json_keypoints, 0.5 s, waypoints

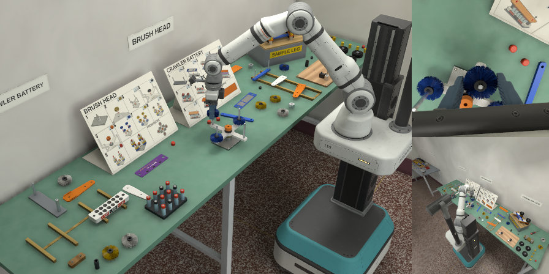R 366 -484 109, 0 0 -100, -87 -50 0, 51. Base. Camera 1761 606 1239, -63 -51 -58, -63 78 0
{"arm": {"points": [365.9, -483.8, 228.9, 396.8, -466.4, 108.8, 335.1, -502.0, 108.9]}, "base": [0.0, 0.0, 0.000]}

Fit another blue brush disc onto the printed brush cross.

{"arm": {"points": [365.7, -484.1, 181.9, 394.9, -467.9, 62.0, 337.3, -500.8, 61.8]}, "base": [0.4, 0.0, 0.000]}
